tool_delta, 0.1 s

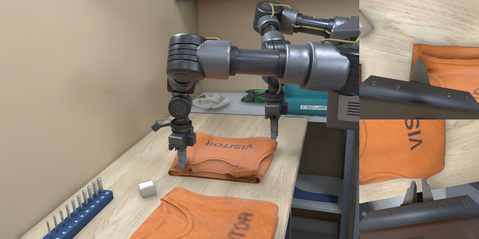R 294 486 1204, 0 100 0, 37 0 93, 15. L -34 534 1113, -5 100 2, 37 0 93, 0. Base. Camera 1470, -3 32 95, 100 8 0

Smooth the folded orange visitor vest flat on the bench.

R500500500500500500500 L495497505500500500501 B500500500
